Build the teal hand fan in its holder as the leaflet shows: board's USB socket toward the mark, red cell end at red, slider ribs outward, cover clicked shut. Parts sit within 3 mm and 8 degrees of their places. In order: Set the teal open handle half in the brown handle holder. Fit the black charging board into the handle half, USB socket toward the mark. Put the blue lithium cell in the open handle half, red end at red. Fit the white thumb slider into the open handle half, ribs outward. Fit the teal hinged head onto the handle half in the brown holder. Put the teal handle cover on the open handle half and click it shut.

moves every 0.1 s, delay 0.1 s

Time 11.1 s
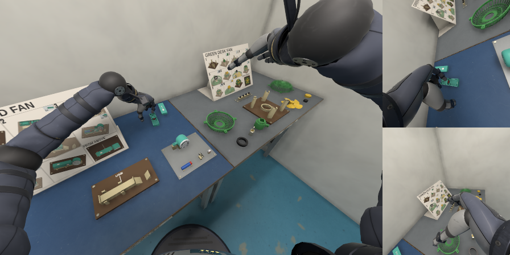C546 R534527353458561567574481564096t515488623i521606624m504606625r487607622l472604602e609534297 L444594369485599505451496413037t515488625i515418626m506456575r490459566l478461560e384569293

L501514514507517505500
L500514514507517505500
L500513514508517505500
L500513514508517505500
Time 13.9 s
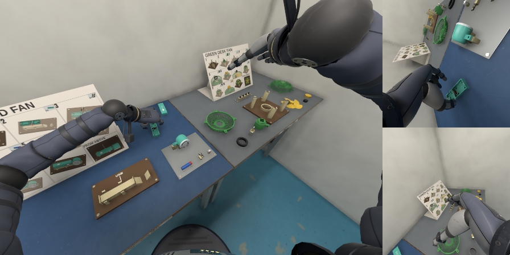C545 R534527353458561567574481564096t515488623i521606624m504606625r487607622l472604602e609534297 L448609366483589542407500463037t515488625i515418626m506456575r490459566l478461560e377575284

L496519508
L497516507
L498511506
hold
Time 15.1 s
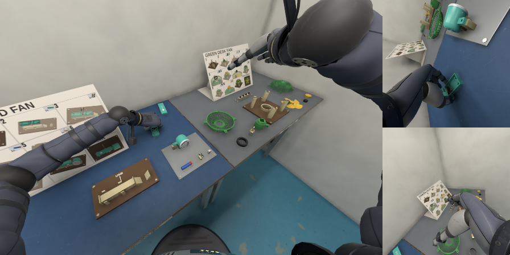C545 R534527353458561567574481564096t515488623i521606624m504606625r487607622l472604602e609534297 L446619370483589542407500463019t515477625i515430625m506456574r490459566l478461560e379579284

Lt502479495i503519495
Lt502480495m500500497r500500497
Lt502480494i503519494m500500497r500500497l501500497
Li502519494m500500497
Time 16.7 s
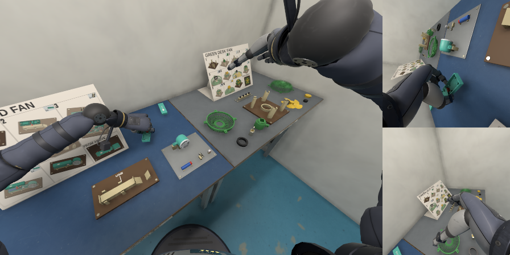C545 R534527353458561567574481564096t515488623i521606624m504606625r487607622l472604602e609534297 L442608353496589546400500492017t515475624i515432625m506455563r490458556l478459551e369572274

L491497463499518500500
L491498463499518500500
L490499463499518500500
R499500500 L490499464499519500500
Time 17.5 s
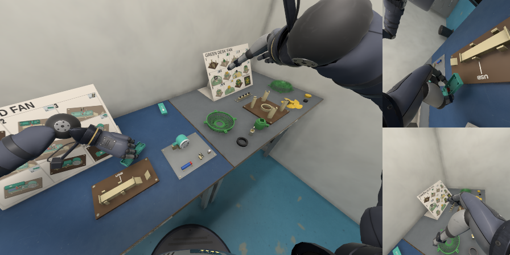C546 R534527353458561567574481564096t515488623i521606624m504606625r487607622l472604602e609534297 L435606322519589541410499544017t515475624i515432625m506455563r490458556l478458551e360564254

L491501464500518500500
L491502464499519500500
L491502464499519500500
L492502466499518500500
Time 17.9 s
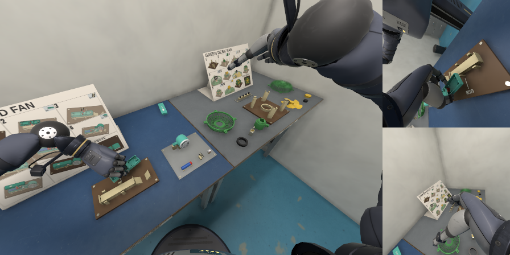C545 R534527353458561567574481564096t515488623i521606624m504606625r487607622l472604602e609534297 L432607308528589536423499564017t515475624i515432625m506455563r490458556l478458551e357558245

L493503468499516500500
L494503474499513500500
L495502481499510500500
L497501491
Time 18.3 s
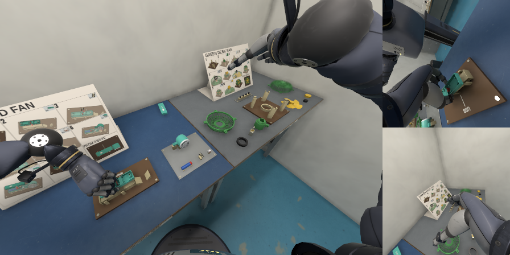C545 R534527353458561567574481564096t515488623i521606624m504606625r487607622l472604602e609534297 L429608293537589527441500581017t515475624i515432625m506455563r490458556l478458551e357553239

L499500497500502500500
hold
hold
L501505500
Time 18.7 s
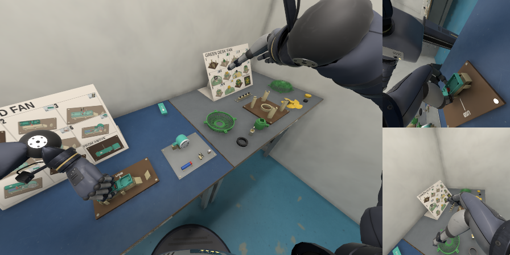C546 R534527353458561567574481564096t515488623i521606624m504606625r487607622l472604602e609534297 L429608292537589526444500583017t515475624i515432625m506455563r490458556l478458551e356552238

L502509499499499499500
L501510499
L500508500500500500500
L500505500
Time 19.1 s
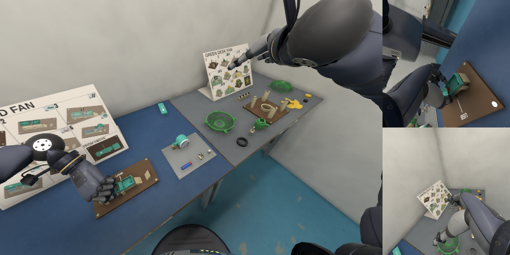C546 R534527353458561567574481564096t515488623i521606624m504606625r487607622l472604602e609534297 L429611291538589525443501582017t515475624i515432625m506455563r490458556l478458551e357553239

hold
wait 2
Rm500499500
Ri498500500m500485500r500492501l500499501
Ri496500500m500453485r500462496l502480507
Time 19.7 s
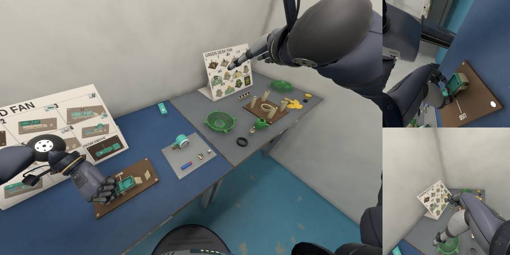C545 R534527353458561567574481564096t515488623i521606624m504606625r487607622l472604602e609534297 L429612292538589525443500582017t515475624i515432625m506455563r490458556l478458551e357553239

Ri495500500m501444465r502437471l505448498
Rm502457453r502445450l507437471
Ri498500500m502481463r502472451l505457452
Rr501495472
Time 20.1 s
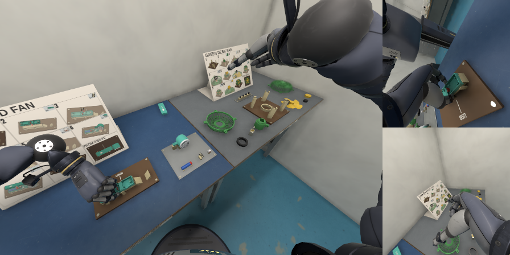C545 R534527353458561567574481564074t515488623i516605624m505549593r489545596l476553601e609534297 L429612291538589525443500582017t515475624i515432625m506455563r490458556l478458551e357553239

hold
Rr500501497l500501495
R499503500499498499500t500508501i499492501r500500498 Lt501490498i501510498
R497510501497495497500t500512501i499489501 Lt500501500i500501500
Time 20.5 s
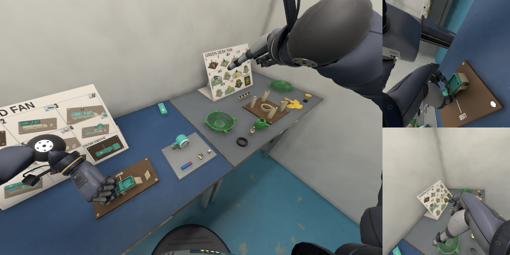C545 R534527353458561567574481564072t515488623i516605624m506543575r490540568l478539561e609534297 L429612291538589525443500582017t515475624i515432625m506455563r490458556l478458551e356553239

R494518501494492495500t500513501i500488501l501500499 Lt500502500i500498500
R491526502491489493500t500512500i500487500 Lt500502500i500497500
R490529502491487492500t500513500i500487500 Lt500503500i500496500
R489531501490486492500t500513500i500487500 Lt500506500i500494500m500501503r500501502l500501501
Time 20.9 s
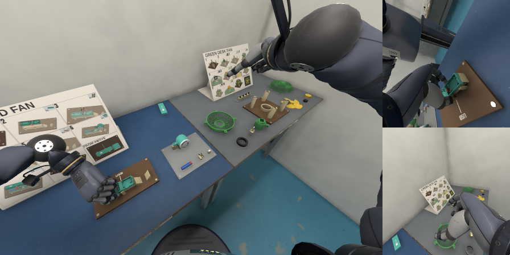C545 R532534353456569557566482573050t515502624i515591625m506543575r490540566l479539560e610537297 L429612291538589525443500582021t515478624i515430625m506455563r490458556l478458551e356553239

R489531500490485492500t500513500i500487500 L500500500m500500506r500503503l501503503
R489531499491485492500t500510500i500495500e504509498 Li500496500m500500506r500502506l501502505
R490531498492484493500t500502500i500495500e504507496 L500494500m500500506
R490531497492484494500t500501500 L500481500m500501505r500500503l500500502
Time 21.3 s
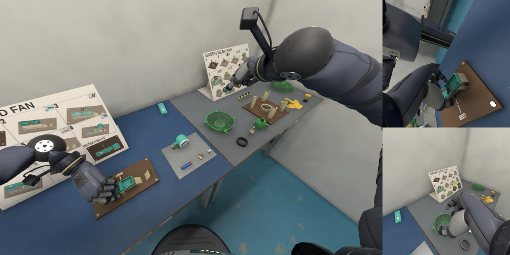C545 R527548352455581537546486588027t515517624i515576625m506543575r490540566l479539560e611541297 L429612292538589525443501582029t515483624i515424625m507456568r490460559l479461554e357553239

R490531496492484495500t500498500i500499500 L502474508500497500500m500501504r500500502l500500503
R490531494493483495500t500509499i501491499m500500499r500500499l500500499 L505474524500492500500m500500503r500500502
R490531494493482495500t500503500i500499500m500501500r501500500l500501500 L509480540500487500500r500500502l500500503e502515524
R491530493494482496500t501509499i501492499m500500499r500500499l500500499 L511486550500484500500r500500502
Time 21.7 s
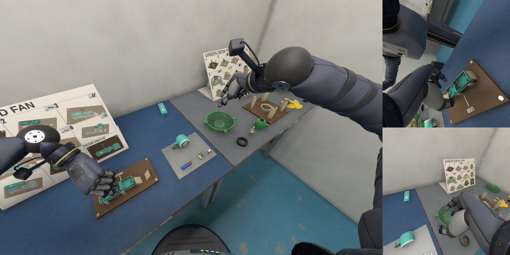C545 R522561350456588516523494597025t515518624i515573625m506543574r490540566l479539559e612546296 L430603296536589527439500579029t515484624i515423625m506457573r490460563l479461557e357554241

R491529492495482498500t500498500i500503500m500500501r500500501l500500501 L511491553500482500500r500500502
R491530491495482499500 L512492553500482500500
R491530490496481499500i499505501 L512493554501481500500
R491529489497481500500 L512494555501481500500
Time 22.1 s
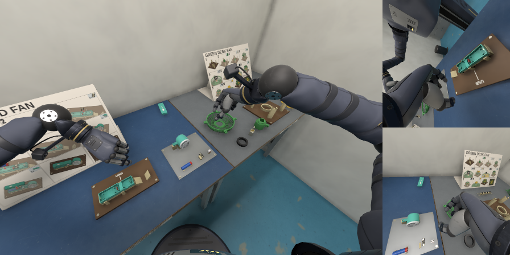C546 R519573346458591499499500600018t515523624i516570625m506543574r490540566l478539559e613552294 L434599315529589534423501564029t515484624i515423625m506456574r490460565l478461559e360562255

R491528489497481502500 L511494554501481500500
R492528488498481503500 L512495554501482500500
R493528487499481504500 L512495554501482500500e518504534
R493529487500482505500 L512496555501481500500e520502534
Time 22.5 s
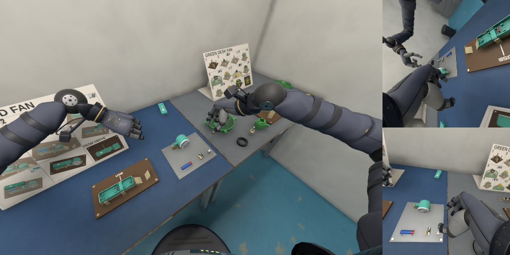C546 R515587340460590482468505595023t515520624i515574626m506543575r490540567l478539560e615558292 L439596341518589541408501539029t515484624i515423625m506456574r490460566l478461559e367568271

R494531488501484505500 L512496555501481501500e522500534
R495535490501487505500 L512497555501481501500e524500533
R497534493501491504500 L512497555501481500500e525496532
R499530497 L511498555501481500500
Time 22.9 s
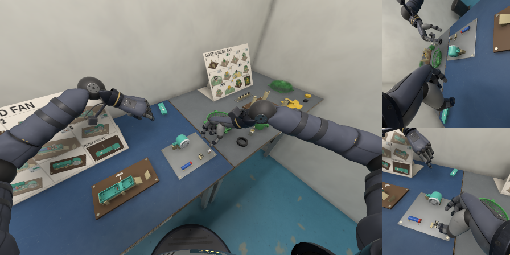C545 R512598335460587473448502585023t515520624i515574626m506543575r490540567l478539560e616565289 L443594362508590544401500516029t515484624i515423625m506456574r490460566l478461559e376568286

R500521499 L510498555501481500500
R500509500500500500500 L512499556501482501500
L511500555501482501500
R500499500 L511500553501482500500
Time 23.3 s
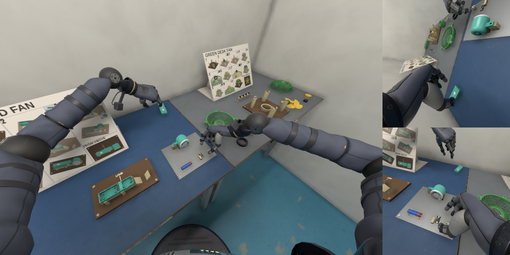C545 R512609334459587471443500582023t515520624i515574626m506543575r490540567l478539560e616569288 L448593388494590544401500486029t515484624i515423625m506456574r490460566l478461559e390566300

L509500546501484500500
L507500535502488501500
L503501521502492501500
L500501509
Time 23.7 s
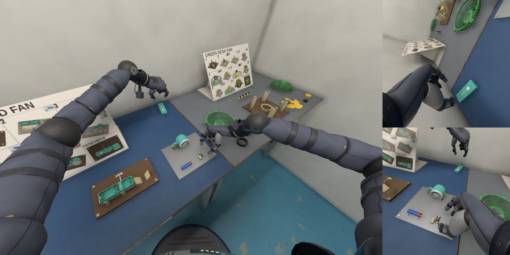C546 R511609334459587471443500582023t515520624i515574626m506543575r490540567l478539560e615569288 L452592407484590541407500464029t515484624i515423625m506456574r490460566l478461559e406562310

hold
hold
hold
L501500500
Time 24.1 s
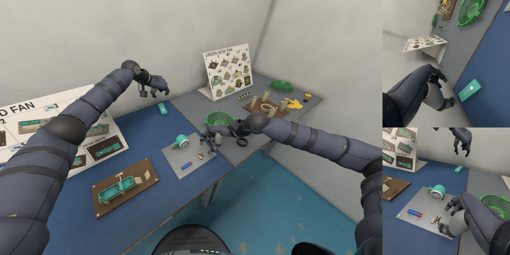C545 R511609334459587471443500582023t515520624i515574626m506543575r490540567l478539560e616569288 L453592410483589542408500461029t515484624i515423625m506456574r490460566l478461559e408562311

R500501500
R497508499500499500500e499500502
R494515497
R493516496
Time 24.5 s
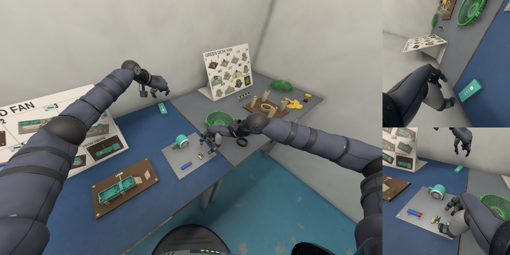C545 R511610334459587471443500582023t515520624i515574626m506543575r490540567l478539560e615569289 L453592410483589542408500461029t515484624i515423625m506456574r490460566l478461559e408562311

R493514496 L499500500
R494512496
R495510496
R497506498
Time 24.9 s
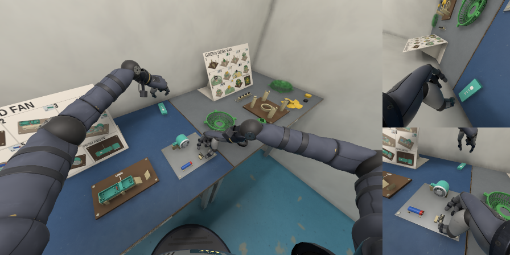C545 R508616332459587471442500582023t515520624i515574626m506543575r490540567l478539560e614571289 L452592410483589542408500461029t515484624i515423625m506456574r490460566l478461559e408561311

hold
hold
Rt500504501i500495500
Rt500512501i500487500
Rt500512500
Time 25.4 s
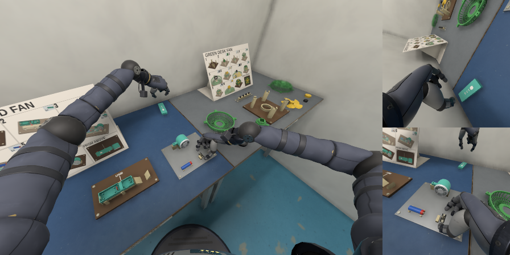C545 R507617332459587471442500582023t515521624i515573626m506543575r490540567l478539560e613572290 L452592410483589542408500461029t515484624i515423625m506456574r490460566l478461559e408562311

Rt499513500i500490500
Rt499505499i501494499
Rt499501499m500500499
Rt499502498i501495498m500500498r500500498l501500498
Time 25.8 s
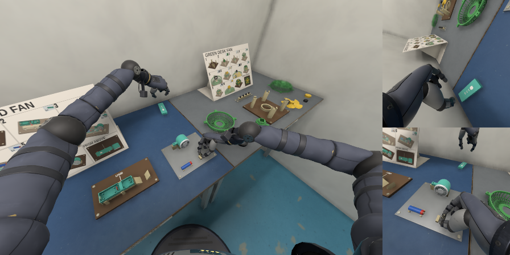C545 R507617332459587471442500582005t516532625i515562626m506543575r490540567l478539560e613572290 L452592410483589542408500461029t515484624i515423625m506456574r490460566l478461559e408562311

Rt500505499i501494499m500500497r500500497l501500497
Rm500500497
R501501499m500500497r500500497l500500497 L501500500
Rt499503499m500500497
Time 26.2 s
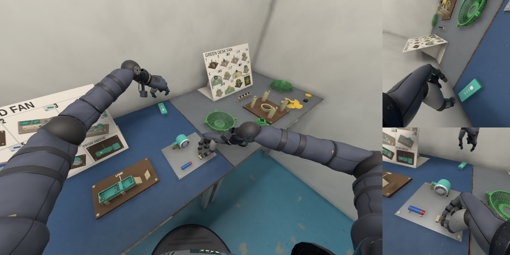C545 R507617332459587471442500582001t516534624i516557625m506543572r490540564l479539558e613572290 L452592410483589542408500461029t515484624i515423625m506456574r490460566l478461559e408562311

R500501500r500501498l500501498
R496501504m500500498 L499500500
R494501508 L500500500
R493501511
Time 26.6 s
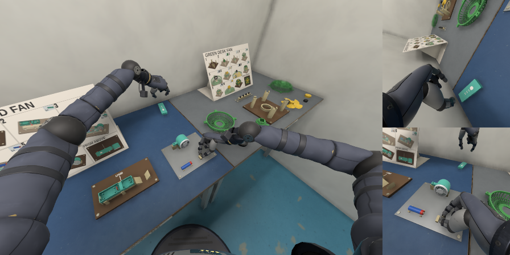C545 R507617332459587471442500582001t516534624i517556625m506543569r490541562l479540555e613572290 L453592410483589542408500461029t515484624i515423625m506456574r490460566l478461559e408562311

R492501511 L499500500
R491501511 L499500500
R492501511
R493501511
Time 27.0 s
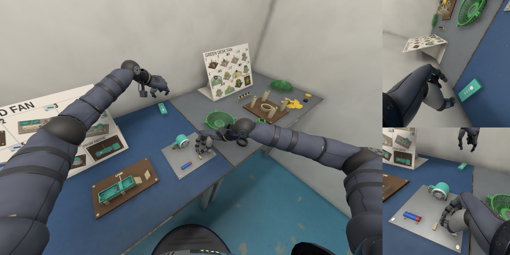C545 R504617337459586471442500582001t516534624i517556625m506543568r490541561l479540555e609573294 L452592410483589542408500461029t515484624i515423625m506456574r490460566l478461559e408562311

R494501510
R495501506
R498500503r500501499
R500495501t499502499i499499499m500500501r500500501l500500501
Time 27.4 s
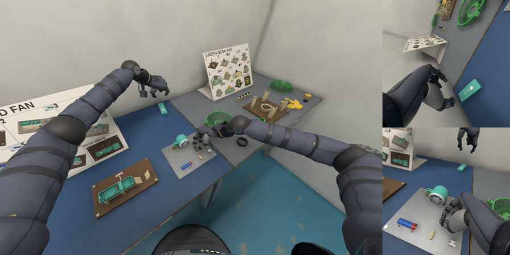C545 R501617340459586471442500582001t516534624i517556625m506543568r490541561l479540555e606574297 L452592410483589542408500461029t515484624i515423625m506456574r490460566l478461559e408562311

R502488502t499499500i499504500m500500502r500500502l500500502
R507481505t500489500i499515500r499501503
R512478508t500486501i499518501m500500502r500500502l500500502
R513480508m500500502r500500502l500500502 L501500500
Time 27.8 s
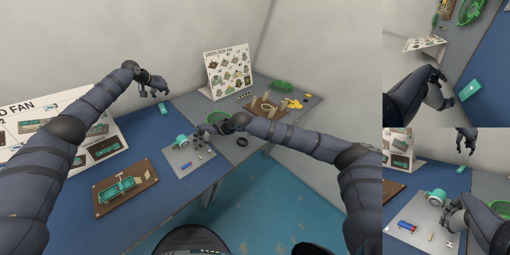C546 R503613341459587471442500582005t515532624i516560625m506544570r490541563l478540557e607572296 L452592410483589542408500461029t515484624i515423625m506456574r490460566l478461559e408562311

R510484507t500494500m500500502
R505492504m500500502
Rm500500502r500499501l500499501
R500500500m500500502
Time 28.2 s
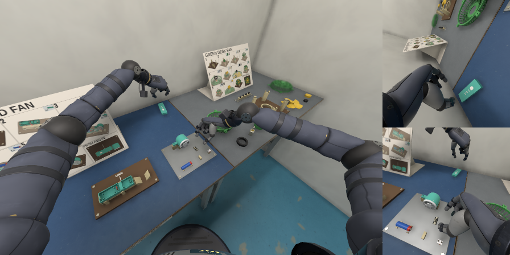C546 R507606344459587471442500582023t515521624i515573626m506543572r490541565l478540559e609569296 L453593410483589542408500461029t515484624i515423625m506456574r490460566l478461559e408562311

Rl501499501
hold
Rt500496501i500504501
Rt499487502i499515501
Rt500476501i500522500
Rt500473498i500526497
